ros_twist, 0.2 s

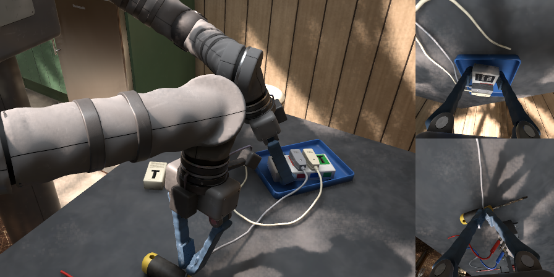R 581 -152 51, -4 -16 -99, 96 -27 0, 0. L 638 159 31, 35 22 -91, -54 84 0, 59. Camera 753 -476 535, -34 75 -57, 91 42 1

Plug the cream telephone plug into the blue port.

right_twist: {linear: {x: 0.000, y: 0.000, z: 0.000}, angular: {x: 0.00, y: 0.00, z: 0.00}}
right_gripper: {position: 0.024}
left_twist: {linear: {x: 0.001, y: 0.000, z: -0.004}, angular: {x: 0.00, y: 0.00, z: 0.00}}
left_gripper: {position: 0.074}
